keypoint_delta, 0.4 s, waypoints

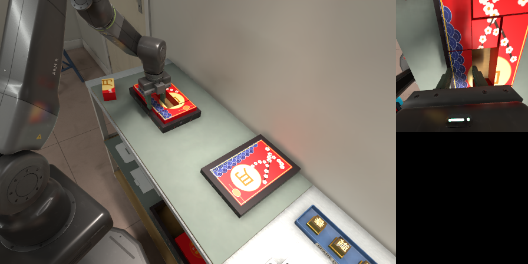R -108 608 710, 0 100 0, 80 -1 60, 48. Camera 668, 7 73 68, 100 -9 0

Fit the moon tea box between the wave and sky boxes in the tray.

R499487500488499491512499509
